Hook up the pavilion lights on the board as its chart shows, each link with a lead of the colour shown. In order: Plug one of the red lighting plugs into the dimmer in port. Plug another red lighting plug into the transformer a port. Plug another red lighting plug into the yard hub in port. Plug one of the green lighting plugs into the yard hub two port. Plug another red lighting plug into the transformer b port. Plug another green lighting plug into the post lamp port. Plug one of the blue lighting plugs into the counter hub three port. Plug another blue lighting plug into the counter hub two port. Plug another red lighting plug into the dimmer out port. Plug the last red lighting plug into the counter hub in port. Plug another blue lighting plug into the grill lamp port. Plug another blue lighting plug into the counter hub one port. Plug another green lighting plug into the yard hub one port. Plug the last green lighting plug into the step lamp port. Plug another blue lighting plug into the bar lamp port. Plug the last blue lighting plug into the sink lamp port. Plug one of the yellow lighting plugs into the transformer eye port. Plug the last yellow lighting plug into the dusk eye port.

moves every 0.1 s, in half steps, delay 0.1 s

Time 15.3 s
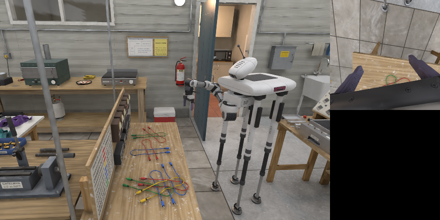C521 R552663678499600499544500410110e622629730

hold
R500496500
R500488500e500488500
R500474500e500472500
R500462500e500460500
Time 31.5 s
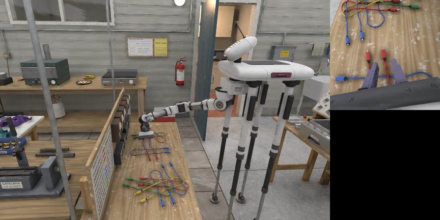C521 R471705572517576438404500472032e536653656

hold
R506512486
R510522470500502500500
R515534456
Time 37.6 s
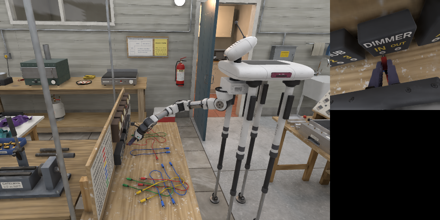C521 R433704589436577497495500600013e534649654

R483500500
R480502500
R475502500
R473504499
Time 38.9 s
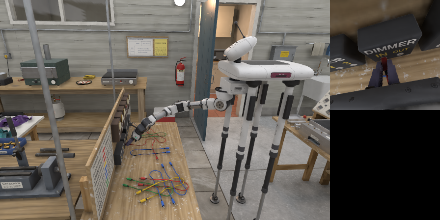C521 R430704589436577496494500600013e532649652

R500498500500502500520
R499500499
hold
R500496500
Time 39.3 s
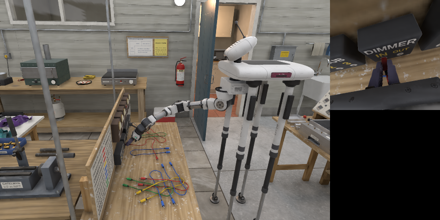C521 R430704589436577497495500600013e532649651

R514478500500498500500
R530456499500492500500
R548446491500474500500
R559452486500454500500e531466562
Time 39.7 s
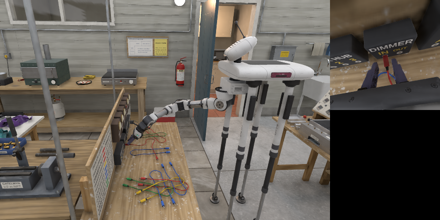C521 R435697588436577492487500599033e535646657

R561470481501444501500
R559486480501442501500
R558496479500440500500
R557500480500440500500
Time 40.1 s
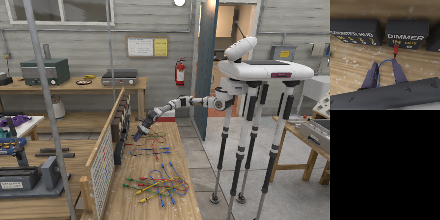C521 R447693584444577468449499586033e541641668

R554500480500440500500
R554500480500442500500
R554500483500442500500
R557502483500440500500
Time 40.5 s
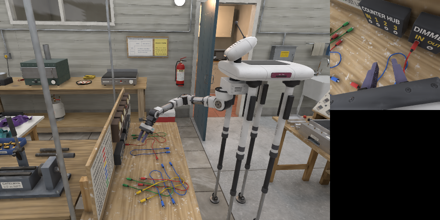C521 R459693580463577448418499558033e545641672

R557502486500440500500
R558504484500442500500
R558510484500442500500
R557520486500440500500
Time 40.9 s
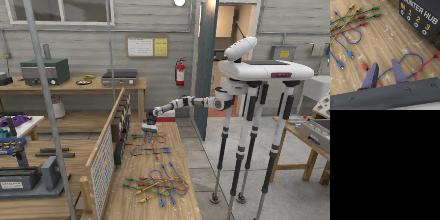C521 R471694577487577437402500519033e546645672

R555538487500440500500
R554548489500444500500
R547548490500454500500
R535538493500466500500
